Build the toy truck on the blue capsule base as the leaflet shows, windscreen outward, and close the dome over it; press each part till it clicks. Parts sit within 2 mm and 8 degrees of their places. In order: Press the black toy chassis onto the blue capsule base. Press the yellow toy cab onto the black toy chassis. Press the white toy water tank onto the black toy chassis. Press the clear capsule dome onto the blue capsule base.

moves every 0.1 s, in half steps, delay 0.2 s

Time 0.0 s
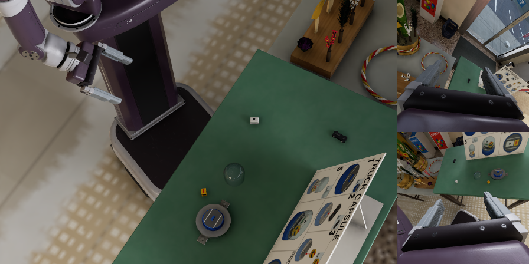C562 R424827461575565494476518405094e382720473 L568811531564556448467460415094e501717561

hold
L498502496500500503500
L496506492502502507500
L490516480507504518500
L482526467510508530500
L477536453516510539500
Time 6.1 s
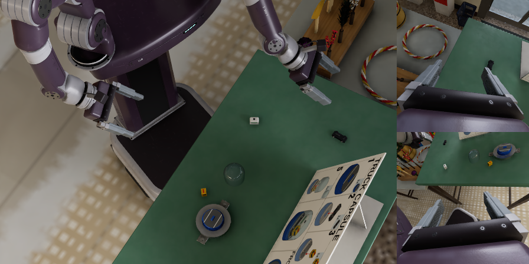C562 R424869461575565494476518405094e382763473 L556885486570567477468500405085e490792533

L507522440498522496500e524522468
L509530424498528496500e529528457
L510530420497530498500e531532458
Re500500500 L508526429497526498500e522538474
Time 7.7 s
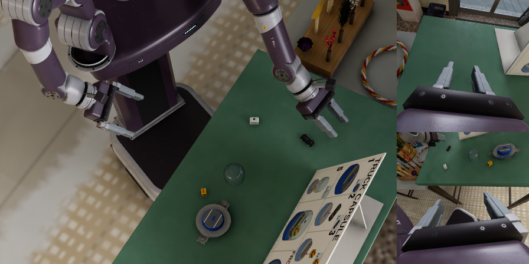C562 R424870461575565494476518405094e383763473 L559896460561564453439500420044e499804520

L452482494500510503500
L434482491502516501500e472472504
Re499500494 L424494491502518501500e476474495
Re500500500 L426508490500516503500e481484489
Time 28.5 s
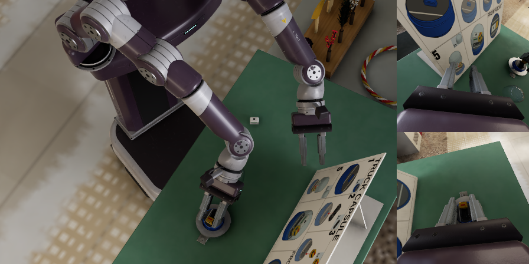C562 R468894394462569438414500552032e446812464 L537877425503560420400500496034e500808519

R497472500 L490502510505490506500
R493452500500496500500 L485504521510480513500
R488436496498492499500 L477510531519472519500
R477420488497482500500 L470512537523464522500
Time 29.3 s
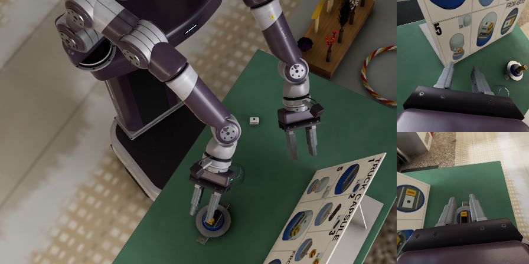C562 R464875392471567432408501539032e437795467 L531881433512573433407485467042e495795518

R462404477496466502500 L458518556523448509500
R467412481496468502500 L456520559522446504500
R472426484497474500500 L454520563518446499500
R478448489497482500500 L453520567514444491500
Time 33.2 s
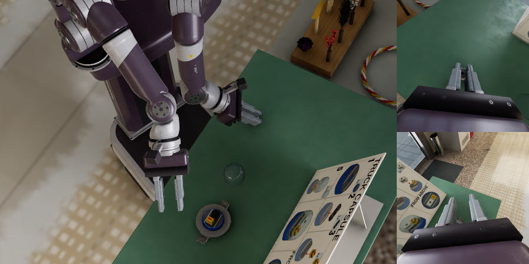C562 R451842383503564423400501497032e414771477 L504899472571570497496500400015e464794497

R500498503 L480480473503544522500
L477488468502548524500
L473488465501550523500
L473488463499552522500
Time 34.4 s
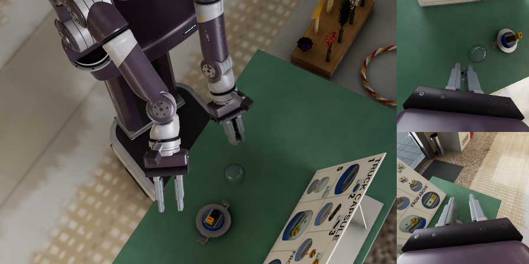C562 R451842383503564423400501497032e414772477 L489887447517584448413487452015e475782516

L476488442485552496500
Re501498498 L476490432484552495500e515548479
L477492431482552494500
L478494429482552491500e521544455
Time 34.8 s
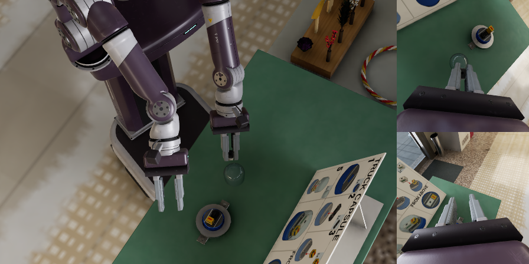C562 R451842384503563423400500497032e414771477 L484886433496579439401487490015e477797522

L480496430482552491500
L480496436485548494500e523540442
Re501498498 L484498444486542495500e521538448
L490498460490530497500
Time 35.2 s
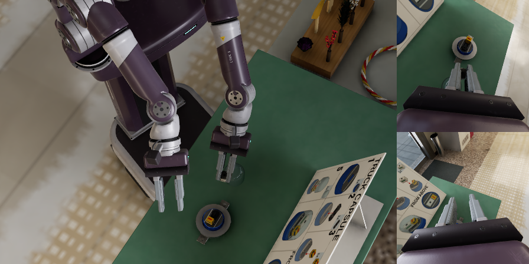C562 R451842383503563423400500497032e414771477 L479885418476573436405495530015e480806512

L492498477494518498500
L496496489496510499500
hold
hold
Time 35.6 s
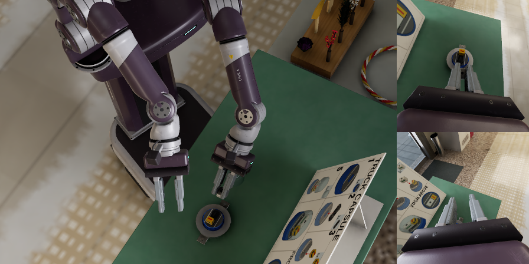C562 R452843383503563423400501497032e414771477 L477885409463570439414500552015e484812504

hold
L498500493
L494502485500498500500
L489502474
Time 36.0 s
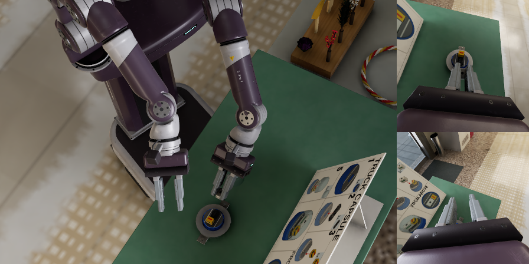C562 R451842383503563423400501497032e414771477 L477885408462569439415500553015e484813503

L485504466500498500500
L486504465
L487506470
L491510481498498499500
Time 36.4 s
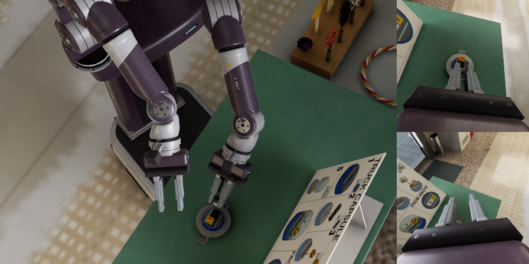C562 R451842383503563423400501497032e414771477 L474886402462570439415500552015e483815499

L496514492
L498514499499498502500
L500512500e502506491
L500508500
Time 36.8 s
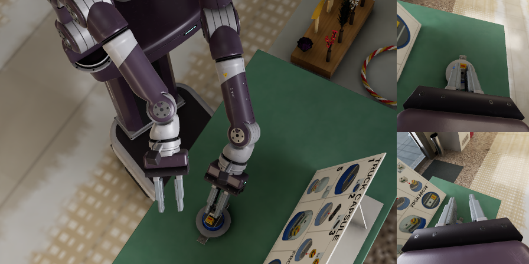C562 R451842383503563423400501497032e414771477 L472889397463570438414500552015e482819495

hold
L499498504
hold
hold
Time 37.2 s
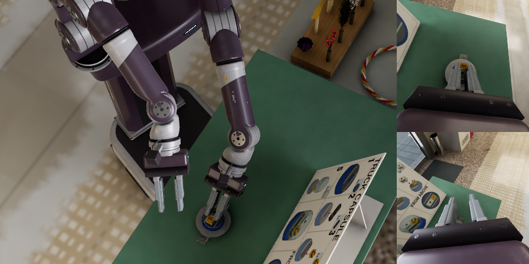C562 R451843383503564423400501497032e414770477 L472891397463569438414499551015e482820494

hold
L499498502
L498500503
hold
L500500503
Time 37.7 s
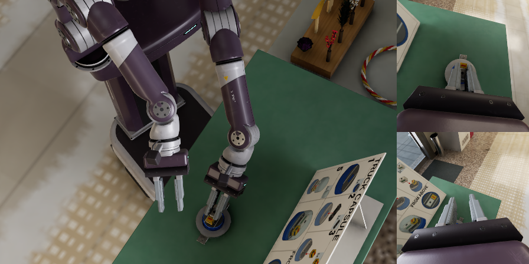C562 R451842383503564423400501497032e414770477 L472891397463569438414500551015e482820494

L500504503
L500506503
L500506503
L500508503
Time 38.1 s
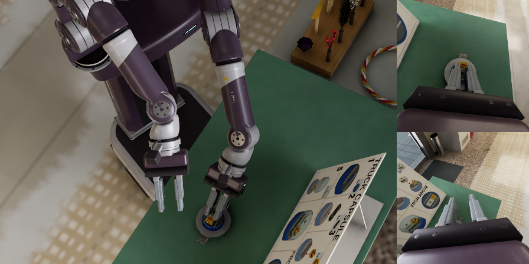C562 R451842383503563423400501497032e414770477 L472892397463569438414500551015e482821494

L500512503
hold
hold
hold
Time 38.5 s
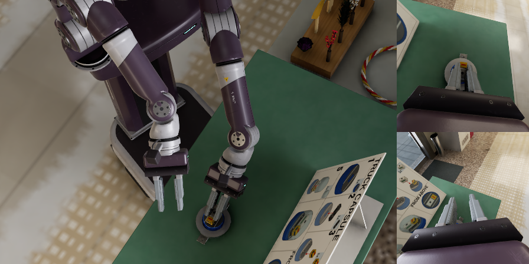C562 R451842384503563423400501497032e414770476 L472892397463569438414500551015e482822494

L500504503
L500500503501500498517
L498498503
L498498503
hold
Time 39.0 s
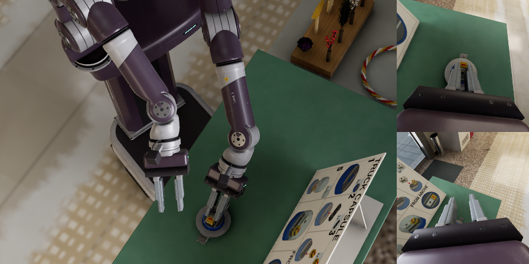C562 R451843383503564423400500497032e414771476 L472892397463569438414500551023e482821494

hold
hold
hold
L500486503
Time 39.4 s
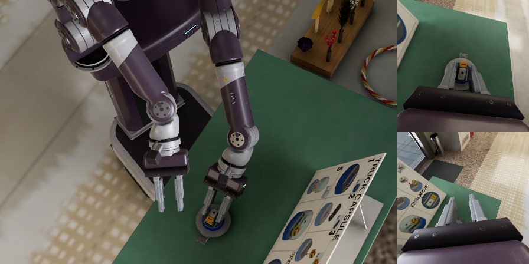C562 R451842383503563423400501497032e414770477 L472892397463569438414500551032e482821494

L502474504
L510458510499498502500
R499496504500500500540 L524448518
R500496503500500500540 L546448532496496502500
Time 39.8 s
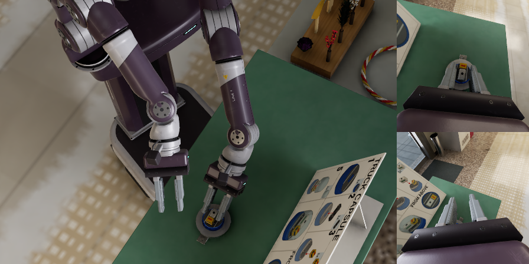C562 R451842383503564423400501497032e414770477 L472889397463569438414500551032e482819494

R505502506500500500540 L567456547496494502500
R531528528504498501519 L577460557495494504500
R557556550507498500500 L580460557495494504500
R568568563507498500500 L582460558495494504500
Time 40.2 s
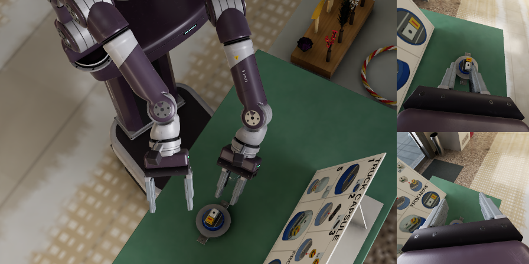C562 R452843384503564423400501497084e414771476 L483879405465567434412500548032e486810501

R566568566506498499500 L583460556495494504500
R560564567506496499500 L582460558495494504500
R555564570504496501500 L578460556496494502500
R550564574504496501500e522518507 L570464550496494502500e523486537
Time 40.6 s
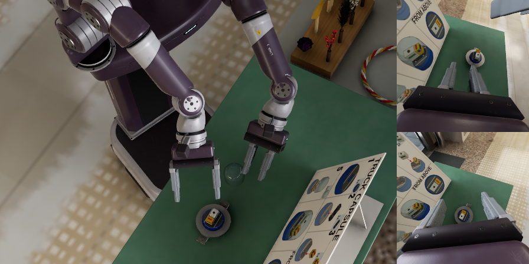C562 R467858397503568427400500495084e422776477 L501870417466563430410500544032e492803511

R547562575503496500500 L558470543498494503500
R541560575502496501500 L542478531499496502500
R537556575500496500500 L526486519499498502500
R531556575500494500500 L510494510
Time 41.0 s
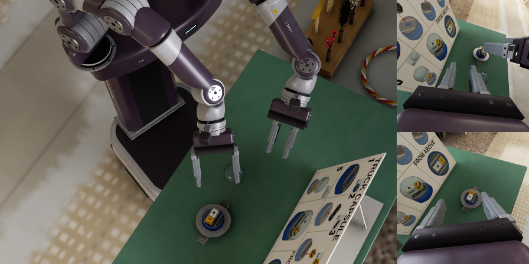C562 R478872413505569428400499493084e431783480 L515863427469560426408500539032e497799520

R527554577498494499500 L502498504
R524550578498494499500
R519546571498492499500
R509528544498494499500
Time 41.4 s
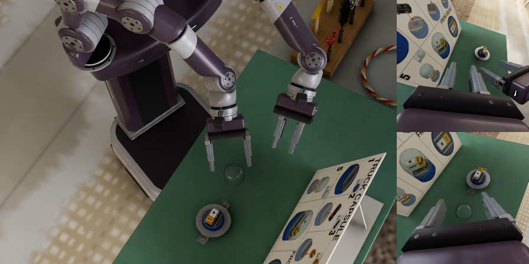C562 R484884429507568427401499490084e437791486 L518862428468560426408499539032e499798521

hold
hold
hold
hold
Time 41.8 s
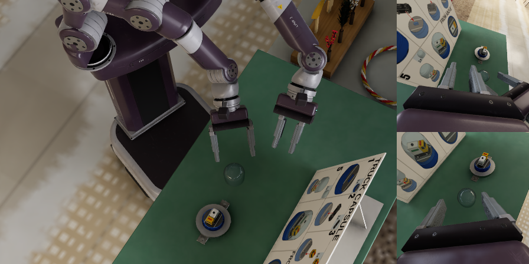C562 R487889437509568427401499487084e440795491 L518862429468560426408499539032e499798521

R499498502
hold
L497496500
hold
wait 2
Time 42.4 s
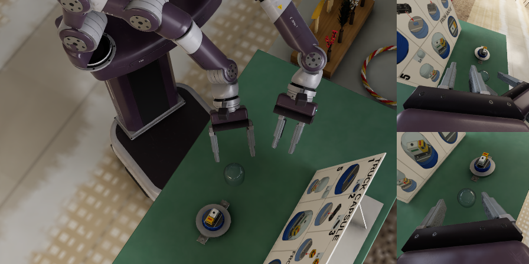C562 R487889437510568427401499486084e440795491 L518862428468560426408499539032e499798521

R495504494
R492510484498500499500
R493516480
R494524478500500497500
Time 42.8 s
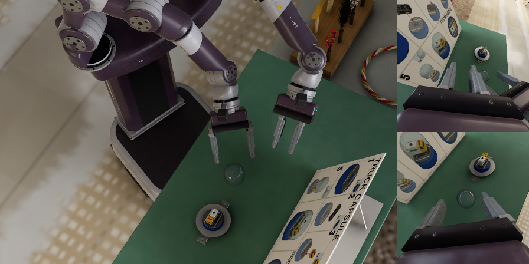C562 R486890436509568427401499487084e440795490 L518862428468560426408499539032e499798521

R495528479
R497528483
R500528487
R501526488
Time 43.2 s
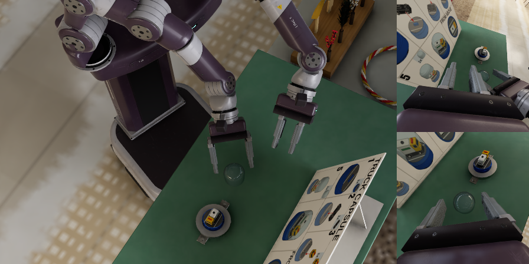C562 R485896431510567427401500487084e441800487 L518862428468560426408499539032e499798521

R500522490
R500518493
R498510496
Re490516503
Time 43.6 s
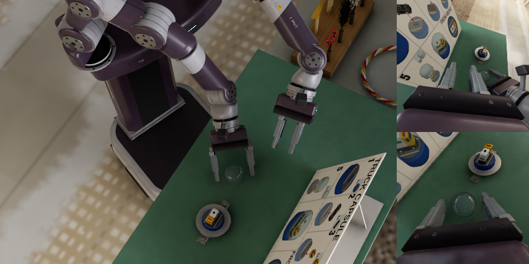C562 R486901428510567427401500487084e443805485 L518862428468560426408499539032e499798521

R499498502
hold
hold
R497498500500500500468
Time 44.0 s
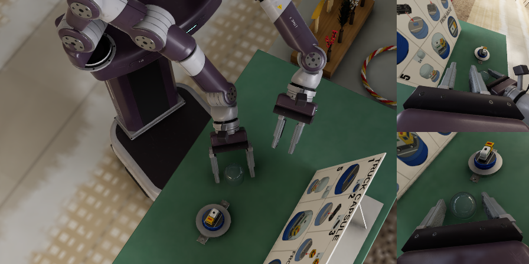C562 R486902428510567427401501487084e442807485 L518862428468560426408499539032e499798521

R497498500e493506502 Le501498498
hold
hold
hold
hold
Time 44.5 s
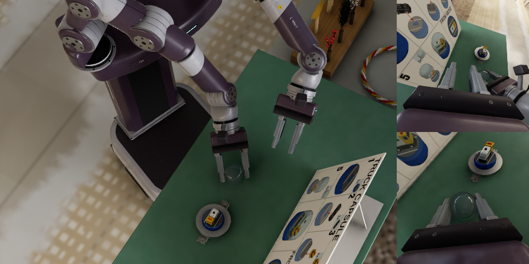C562 R486902428510567427401501487055e441808485 L518862428468560426408499539032e499798521

R499486502
R499472502
R497452498 L496498502
R492436487500504500500
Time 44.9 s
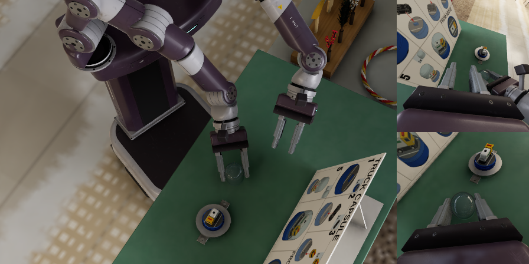C562 R486901428510567427401501487054e441807485 L518862428468560426408499539032e499798521

R480436463500512500500
R470444436499520502500
R463462415499528502500
R456480408500530500500
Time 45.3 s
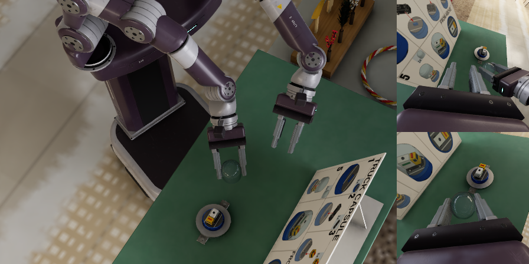C562 R483888422507567426400501492054e438798485 L517862429468560426408499539032e499798521

R457494413500528500500
R463502425499524502500
R474506448499516502500
R483504470500510500500
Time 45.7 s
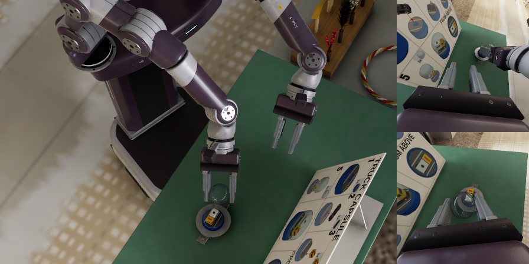C562 R475885403491568427401500513054e438797475 L518862428469560426408499539032e499798521

R491502488
R497500498
hold
hold
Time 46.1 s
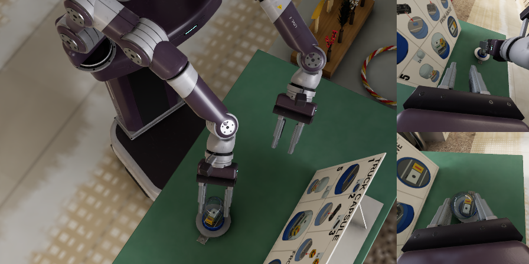C562 R472886397486568428402500519054e439800470 L518862428468560426408499539032e499798521

R492504497
R488512493497502500500
R489520494
R494526498500500500500
R497528500
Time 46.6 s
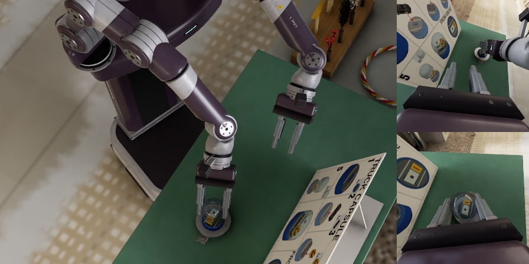C562 R471888396485567427402500519054e439801469 L518862428468560426408499539032e499798521

R499526502 L499498502
R500518503
R499512502
R499508502
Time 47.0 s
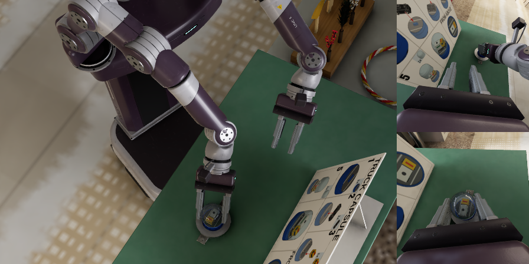C562 R471894396485567428402499520055e440806468 L518862428468560426408499539032e499798521

R499508502
R499508502500500500505
R499510502
R500510500
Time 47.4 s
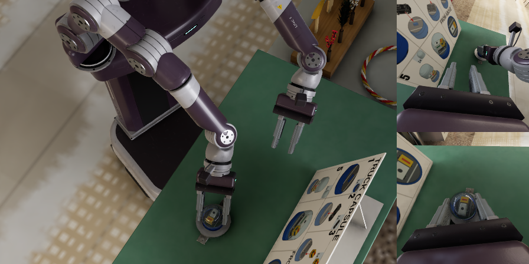C562 R471896396485567427402499520056e441808468 L518862428468560426408499539032e499798521

R499510502
R499514502
R499516502
R497516500
